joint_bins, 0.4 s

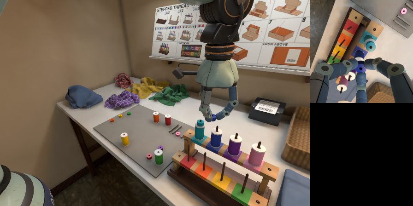R joints 32 28 87 5 58 -35, 454 -289 1002, 0 0 -100, 100 0 0, 15, tips 0 -15 146, 12 7 146, -15 8 146. Torso joints 274. Base. Camera 108 -431 1228, 62 64 -46, 69 -72 -8

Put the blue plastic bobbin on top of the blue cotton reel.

131 135 122 129 127 124 0 128 128 128 128 128 128 128 128 128 128 128 128 128
